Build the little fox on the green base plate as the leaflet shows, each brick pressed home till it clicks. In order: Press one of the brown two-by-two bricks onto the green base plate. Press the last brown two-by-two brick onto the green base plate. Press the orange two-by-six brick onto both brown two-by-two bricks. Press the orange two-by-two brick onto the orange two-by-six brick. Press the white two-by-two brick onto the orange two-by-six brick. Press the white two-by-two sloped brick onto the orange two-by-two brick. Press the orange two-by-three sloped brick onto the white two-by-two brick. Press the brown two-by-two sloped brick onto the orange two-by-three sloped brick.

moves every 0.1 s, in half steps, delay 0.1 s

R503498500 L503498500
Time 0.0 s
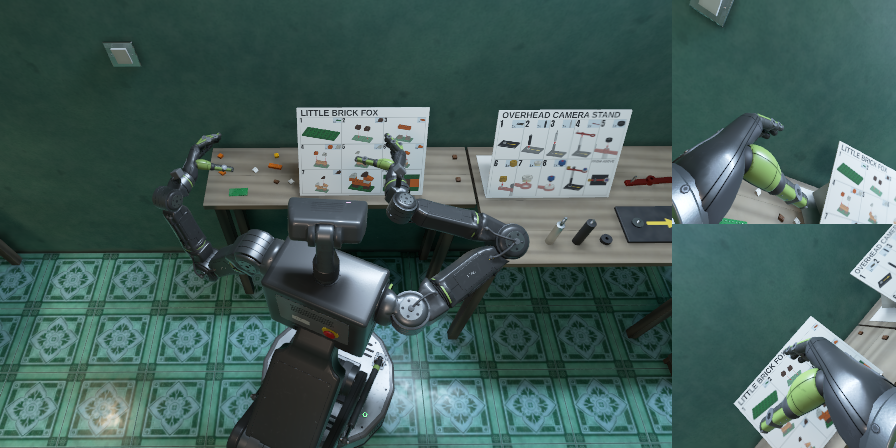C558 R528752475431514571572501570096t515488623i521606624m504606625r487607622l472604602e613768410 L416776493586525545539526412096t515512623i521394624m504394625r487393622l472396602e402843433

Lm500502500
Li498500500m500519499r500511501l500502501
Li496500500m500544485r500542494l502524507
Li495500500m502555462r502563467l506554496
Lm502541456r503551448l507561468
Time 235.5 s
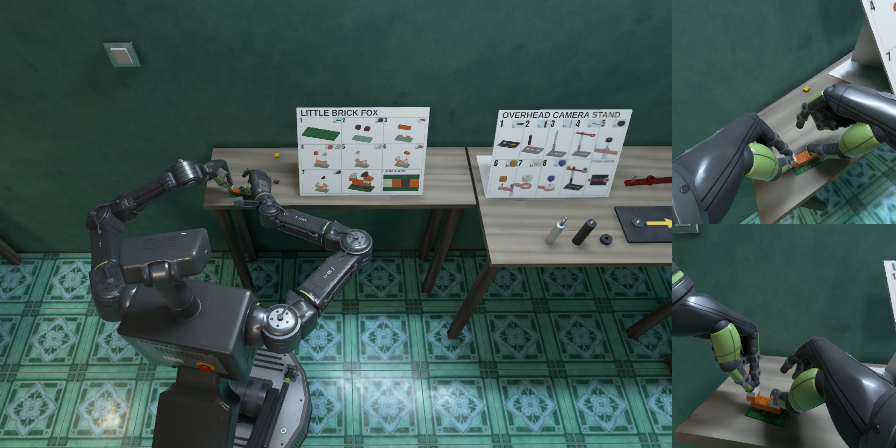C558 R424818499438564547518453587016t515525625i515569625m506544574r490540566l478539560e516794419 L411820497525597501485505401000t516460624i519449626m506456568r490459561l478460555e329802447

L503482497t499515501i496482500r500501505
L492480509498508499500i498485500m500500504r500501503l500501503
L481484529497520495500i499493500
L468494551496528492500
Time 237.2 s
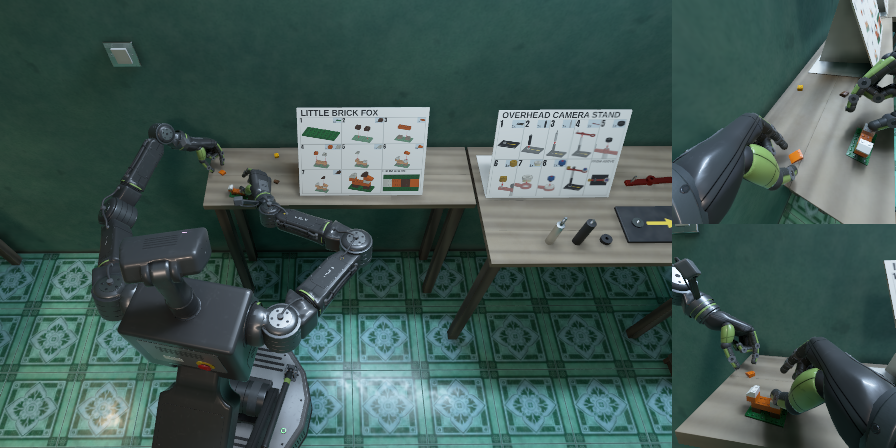C558 R424818499438564547518453587016t515525624i515569625m506544574r490540566l478539560e516793419 L397825521529592472433498425016t515475625i515432626m507456574r490460566l478461560e338800451

R501504498 L507504498501500498500
L514512496
Rt496496500 L518518491501500498500
L517520488501500498500
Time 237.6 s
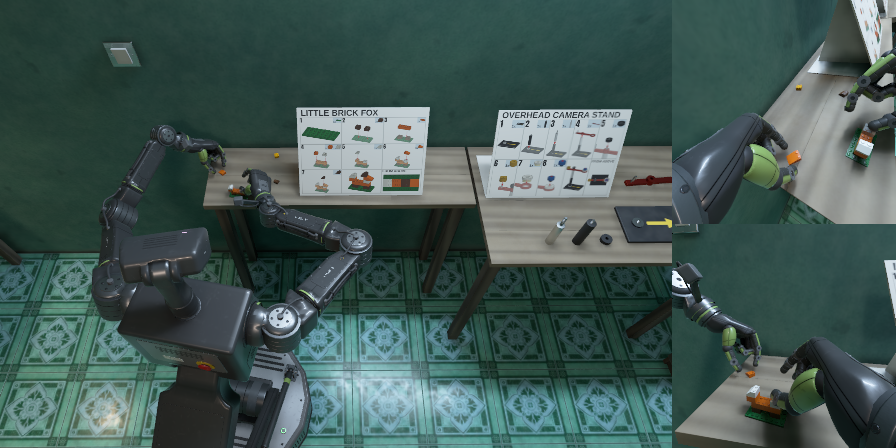C558 R424818499438564547518453587016t515525624i515569625m506544574r490540566l478539560e516793419 L398827521530591473433499425016t515475625i515432626m507456574r490460566l478461560e338801451

L512516489
L505508494
Rt497496501 L501506496
hold
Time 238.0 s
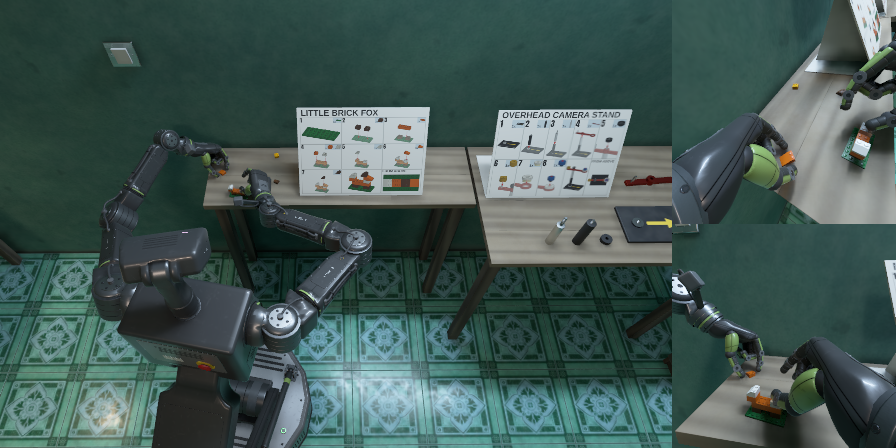C558 R424818499438564547518453587016t515525624i515569625m506544574r490540566l478539560e516793419 L400830520530591473433500425015t515474625i515432626m507456574r490460566l478461560e337803450

Rt497497501
Lt501501500
L503504497
Rt497496500 Lt501502500
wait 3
Lt500496500i500506500
hold
Lt499495500i500506500
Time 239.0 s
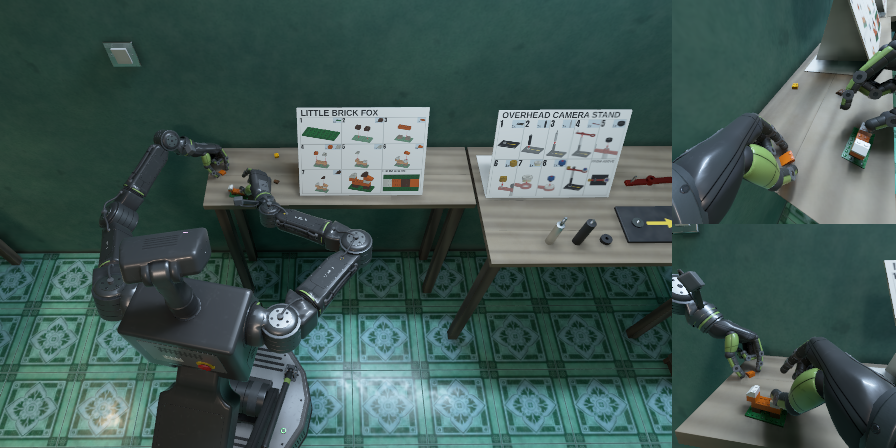C558 R424818499438564547518453587016t515525624i515569625m506544574r490540566l478539560e516793419 L400830520530591473433500425014t516474624i515434626m507456574r490460566l478461560e337804450

Rt497497500 Lt499495500i500507500
Li501507500
Lt499495500i501507500
Lt499494500i501506500
